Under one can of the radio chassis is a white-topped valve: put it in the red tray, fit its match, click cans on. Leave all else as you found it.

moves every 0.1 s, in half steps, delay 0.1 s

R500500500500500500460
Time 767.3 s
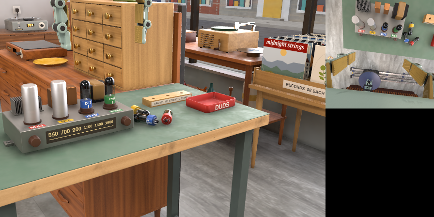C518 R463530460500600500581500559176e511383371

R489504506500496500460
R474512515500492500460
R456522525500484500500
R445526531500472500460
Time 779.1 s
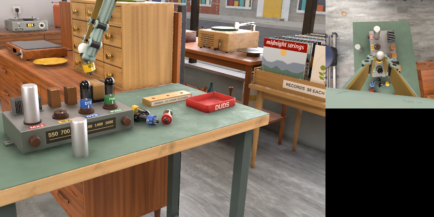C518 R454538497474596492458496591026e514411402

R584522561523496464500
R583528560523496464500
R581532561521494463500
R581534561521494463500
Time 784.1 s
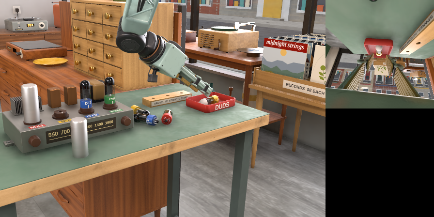C518 R528577551565561545448493585051e505456424

R459500484500530526500
R459500484500530526500
R459500484500530526500
R458502482501528524500
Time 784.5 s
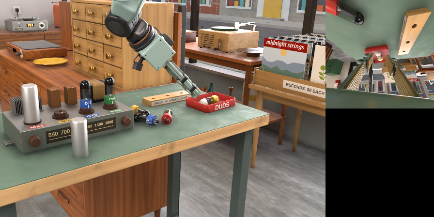C518 R519577547561573531471485594051e504459425

R458500482501528524500
R459500484500530526500
R459500484500530526500
R459500484500530526500
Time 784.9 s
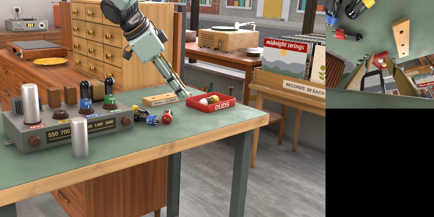C518 R510577544553583519495480598051e504462426

R458500482501530527500
R459502484501530527500
R461500483500530526500
R459500484498530527500
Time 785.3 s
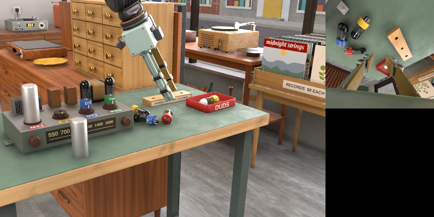C518 R499577540539592510523480595051e505462426

R459500484500530528500
R462500484501530527500
R461500483501528527500
R459500484500528528500
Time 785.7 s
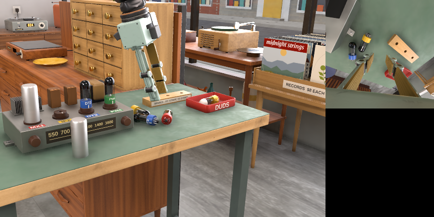C518 R490577536523597504546486588051e508459426

R459498484500530528500
R459502484501530527500
R458506482500528526500
R458506482500524523500
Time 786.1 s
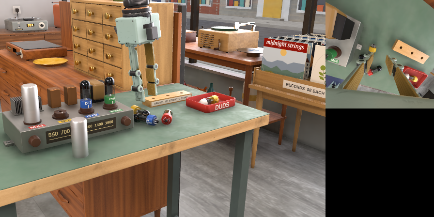C518 R480577533505600502565495575051e511453425

R467516488500514516500
R481522492499506508500
R493518498
hold
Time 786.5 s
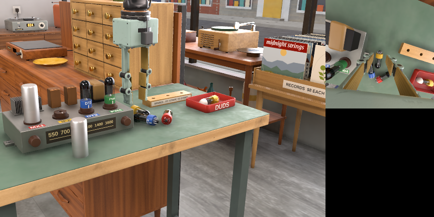C518 R475581531499600502571499571051e511452425

hold
hold
hold
hold
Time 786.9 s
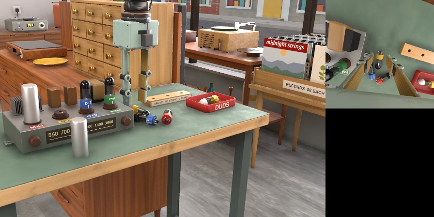C518 R476580531498600502571500571051e511452425

R502514499
R502528499501502502500
R500536500
R500532500
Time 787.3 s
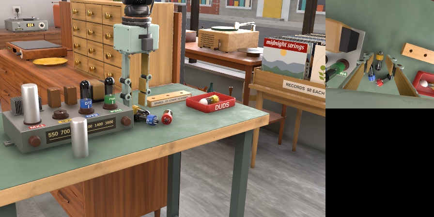C518 R476585531498600502571500570051e511454426

R500526500
R502520499
R500510500
R500504500
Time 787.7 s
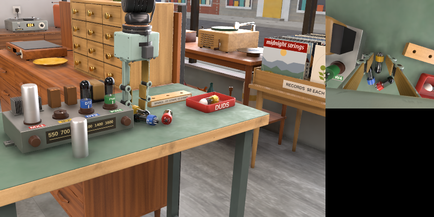C518 R476590531498600502571500570051e511456427

hold
R500498500500500500460
R500500500500500500460
R500500500500500500460
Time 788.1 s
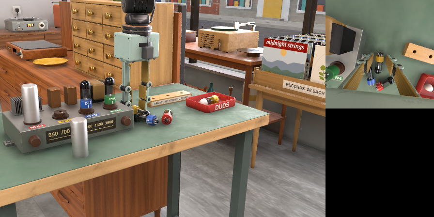C518 R476590531498600502571500570043e511456427

R500500500500500500460
R500500500500500500469
hold
hold
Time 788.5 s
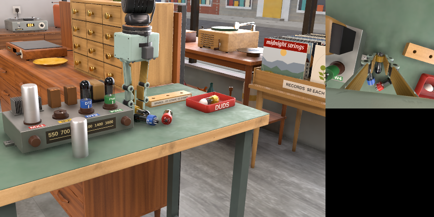C518 R476590531498600502571500570029e511456427

hold
R500484500500496500500
R500470500500490500500
R500468503500480500500
R498480504500470500500
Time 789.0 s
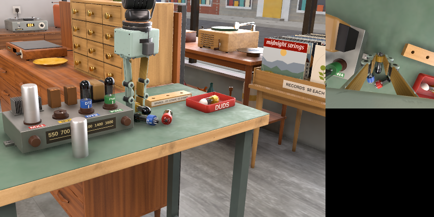C518 R476585531497600502563500578029e512453426

R496492508498466501500
R496496511500464500500
R496506514500462500500
R497512510500464500500
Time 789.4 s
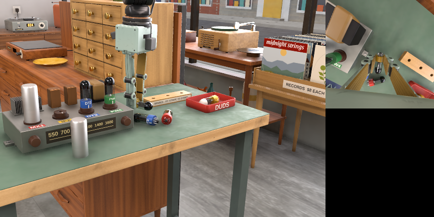C518 R475584533497600501542500591029e512457427

R498516507500470500500
R497516502501476502500
R498518501503486500500
R500522500
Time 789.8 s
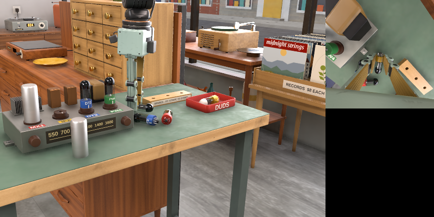C518 R475588534496600501525500597029e511461428

R500516500
R500504500500500500500
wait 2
R500500500500500500521
hold
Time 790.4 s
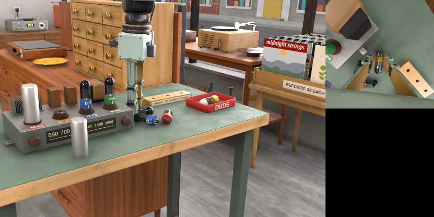C518 R475590534497600501525500597029e511462428

hold
hold
hold
hold
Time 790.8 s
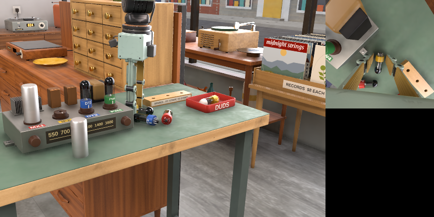C518 R475590534497600501525500597051e511462428

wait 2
R500478500
R500454500500500503500
R500442500503500513500
R503452500506498523500
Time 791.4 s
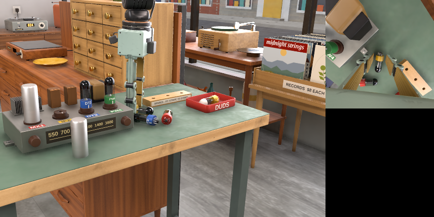C518 R474583534495600502525500597051e513455427

R506462498506500533500
R508468497508500539497
R513476497509500541500
R519482495509500541500
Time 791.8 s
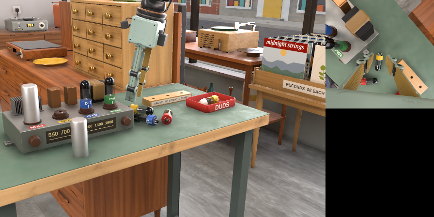C518 R475576533472596508525499597051e526440424

R525492496508500542500
R526500495508500542500
R526508495508500542500
R525512496508498542500
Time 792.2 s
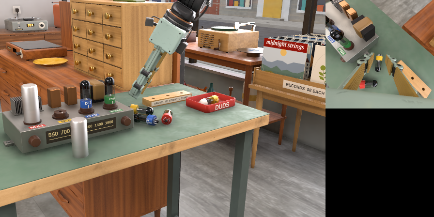C518 R480575532444581515525499597048e540436425

R523514497508498539500
R520518497507500538500
R515522496505500529500
R510524500504500518500
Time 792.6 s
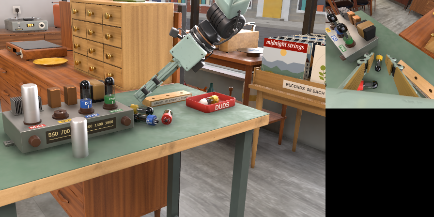C518 R484577531427566519525500597048e552443429

R502518499
hold
hold
R502514499
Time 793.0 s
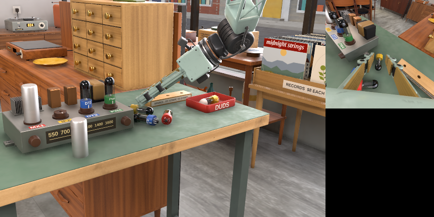C518 R485580531424562520525500597048e553446430

R503528498
R503534500
R503532500499500498500
R502528499
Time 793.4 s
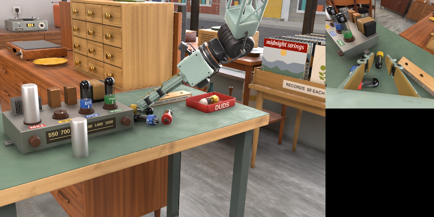C518 R486587531424562519525500597048e553450432

R500520500
R500510500
hold
R500500500500500500460
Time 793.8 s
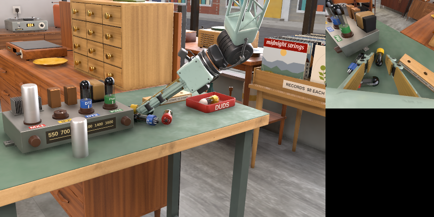C518 R485589531424562519525500597048e553452433

R500500500500500500460
R500500500500500500460
R500500500500500500460
R500500500500500500471
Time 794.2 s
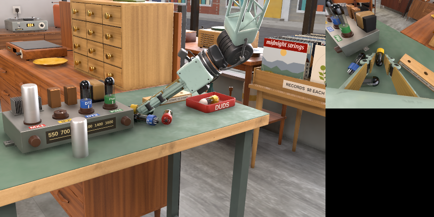C518 R485589531424562519525500597028e553452433

hold
hold
hold
R500478500500502500500
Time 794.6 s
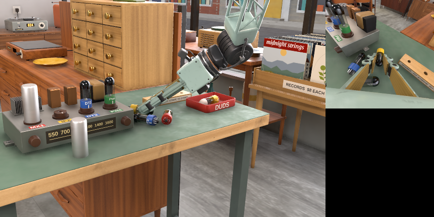C518 R485589531424562519525500597027e553452433

R500454500497504500500
R499434496488510494500
R495428497480516491500
R492432493474520490500
